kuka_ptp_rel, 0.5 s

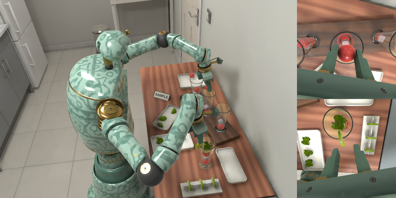R joints 88 67 -55 120 140 -131 -96, 441 -316 240, 17 5 -98, 25 -97 -1, 29. L joints 111 14 -93 77 123 -104 -85, 586 48 218, 21 0 -98, -1 -100 0, 33. Torso joints 285. Base. Camera 228 -1043 1083, 2 77 -64, 99 -9 -8

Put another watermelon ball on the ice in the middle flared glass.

R: PTP_REL {A1 -0.12, A2 0.15, A3 0.10, A4 0.04, A5 -0.05, A6 0.10, A7 -0.18}
L: PTP_REL {A1 -4.29, A2 0.13, A3 -0.75, A4 1.21, A5 -5.45, A6 3.49, A7 -0.14}
L: GRIP(31.1)
